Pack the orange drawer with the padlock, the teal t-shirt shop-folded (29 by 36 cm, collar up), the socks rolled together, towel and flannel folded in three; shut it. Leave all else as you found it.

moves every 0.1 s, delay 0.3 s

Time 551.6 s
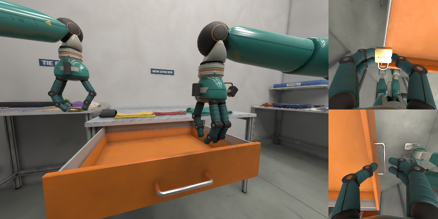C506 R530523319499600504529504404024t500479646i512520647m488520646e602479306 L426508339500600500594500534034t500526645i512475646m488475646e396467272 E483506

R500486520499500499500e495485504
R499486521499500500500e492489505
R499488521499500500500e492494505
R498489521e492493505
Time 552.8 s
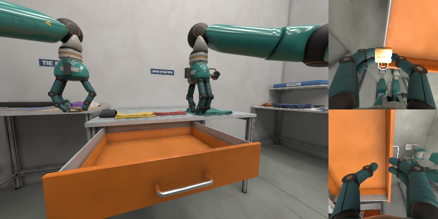C506 R530510339501600500529500404024t500479646i512520647m488520646e595470311 L426509339500600500594500534034t500526645i512475646m488475646e396467272 E483506

hold
hold
R500500499
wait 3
B500499500
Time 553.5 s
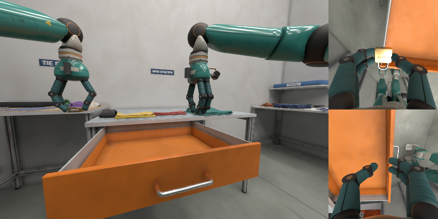C506 R530510339501600500529500404024t500479646i512520647m488520646e595470311 L426508339500600500594500534034t500526645i512475646m488475646e396467272 E483506

B503496500
B508491500
B512486500
B515481500
B519477500
B522474500
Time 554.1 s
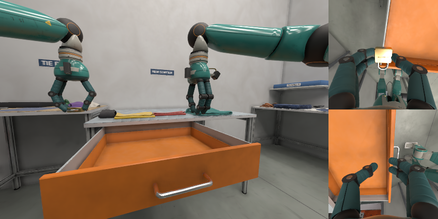C506 R530510339501600500529500404024t500479646i512520647m488520646e596470312 L426508339500600500594500534034t500526645i512475646m488475646e397467273 E483506

B524471500
B526468501
B528466501
B530465500
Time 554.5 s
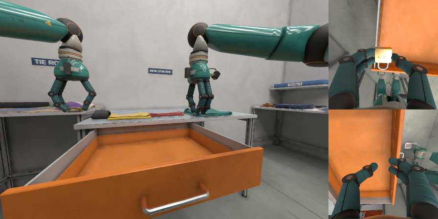C506 R530510339501600500529500404024t500479646i512520647m488520646e595470311 L426509339500600500594500534034t500526645i512475646m488475646e396467272 E483506

B531464500
Lt500475490i500520493m500518495 B531463500
B530463500
B529464500
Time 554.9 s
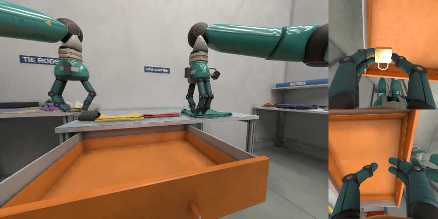C506 R530510339501600500529500404024t500479646i512520647m488520646e595470311 L426508339500600500594500534034t500526645i512475646m488475646e396467272 E483506

B528466501
B527469501
B525471500
B522474500
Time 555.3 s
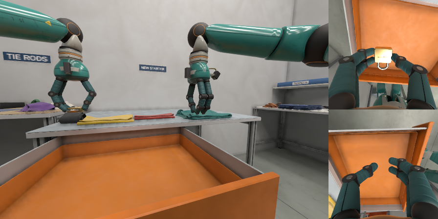C506 R530510339500600500529500404024t500479646i512520647m488520646e596470313 L426508339500600500594500534034t500526645i512475646m488475646e397467274 E483506

B519477500
B515482500
B511486500
B508491500
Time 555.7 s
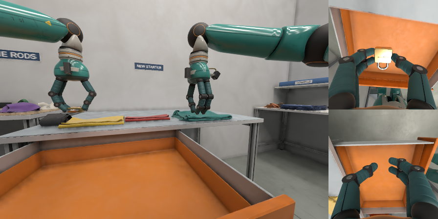C506 R530510339500600500529500404024t500479646i512520647m488520646e596470312 L426509339500600500594500534034t500526645i512475646m488475646e397467273 E483506

B504495500
hold
hold
hold
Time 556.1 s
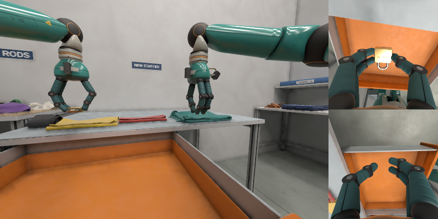C506 R530510339500600500529500404024t500479646i512520647m488520646e595470311 L426508339500600500594500534034t500526645i512475646m488475646e396467272 E483506

hold
hold
E510502
E532506
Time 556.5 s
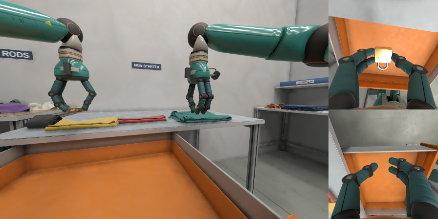C506 R530510339501600500529500404024t500479646i512520647m488520646e595470311 L426508339500600500594500534034t500526645i512475646m488475646e396467272 E483506

E556509
E567511
E555509
hold
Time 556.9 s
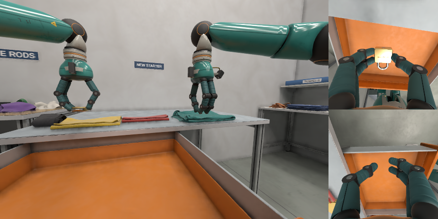C507 R542509335501600500518500402024t500479646i512520647m488520646e604469300 L439508346500600500597500523034t500526645i512475646m488475646e402467283 E489507

hold
hold
hold
hold
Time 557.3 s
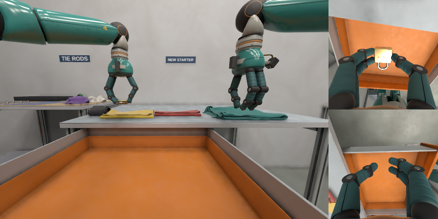C509 R562508325500600500500500400024t500479646i512520647m488520646e617469279 L463507355500600500600500505034t500526645i512475646m488475646e415466299 E500509

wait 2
L500501499500498500500
L499503499500495500500
L499505499500491500500
L499507498500488500500
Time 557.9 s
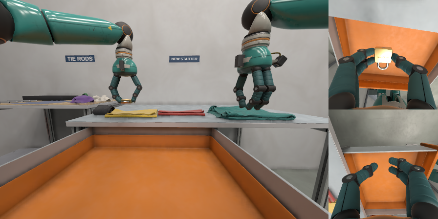C509 R563508325500600500499500400024t500479646i512520647m488520646e617469278 L464507355500600500600500505034t500526645i512475646m488475646e416466300 E500509

L498509498500487500500
L498509498500486500500
L499509497500485500500
L499509497500485500500
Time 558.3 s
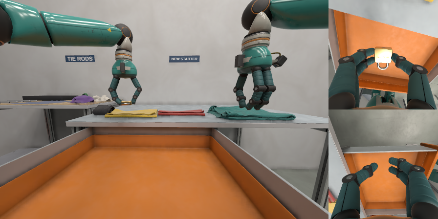C509 R563508325500600500499500400024t500479646i512520647m488520646e617469278 L464510354500600500598500519034t500526645i512475646m488475646e414468300 E500509

L499509498499486500500
L498509498499486500500
L499509497500485500500
L499509497500485500500
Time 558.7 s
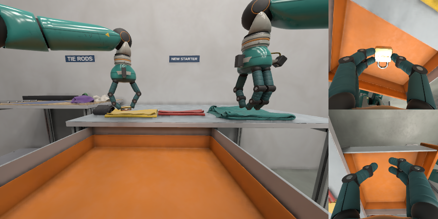C509 R563508325500600500499500400024t500479646i512520647m488520646e617469278 L463514353500600500591500541034t500526645i512475646m488475646e412470299 E500509

L498509498500486500500
L498509498500486500500
L498509497500485500500
L499509497500485500500
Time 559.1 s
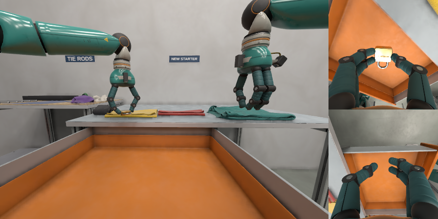C509 R563508325500600500499500400024t500479646i512520647m488520646e617469278 L462519352500600500579500562034t500526645i512475646m488475646e411472299 E500509

L499509498500485500500
L498509498500486500500
L498509497499486500500
L499509497499485500500
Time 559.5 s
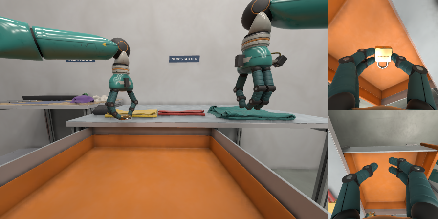C509 R563508325500600500499500400024t500479646i512520647m488520646e617469278 L462523351500600500565500576034t500526645i512475646m488475646e409475298 E500509

L499509498500485500500
L499509498500486500500
L498509497500486500500
L498510497500485500500
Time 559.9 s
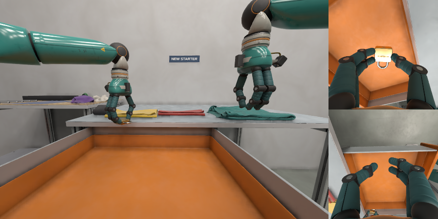C509 R563508325500600500499500400024t500479646i512520647m488520646e617469278 L461527350500600500546500589034t500526645i512475646m488475646e408477297 E500509

L499509498500485500500
L499509498500486500500
L499509498500487500500
L498507498500488500500
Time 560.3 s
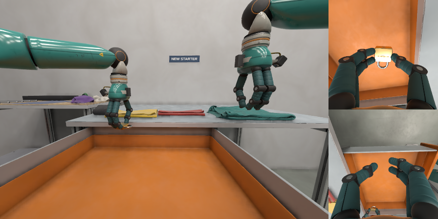C509 R563508325500600500499500400024t500479646i512520647m488520646e617469278 L460531349500600500525500597034t500526645i512475646m488475646e406479296 E500509

L498505498500490500500
L499504499500493500500
hold
hold
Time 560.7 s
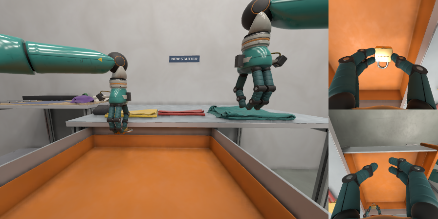C509 R563508325500600500499500400024t500479646i512520647m488520646e617469278 L460535348500600500506500600034t500526645i512475646m488475646e405481295 E500509

hold
L500504500
L500510501
L499517501
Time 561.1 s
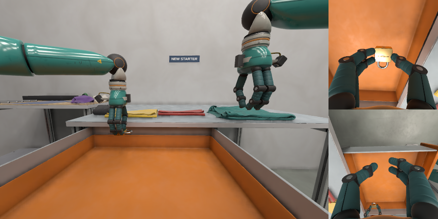C509 R563508325500600500499500400024t500479646i512520647m488520646e617469278 L459536348500600500501500600034t500526645i512475646m488475646e405482295 E500509

L499521502
L499525502
L499527503500499500500
L499527503
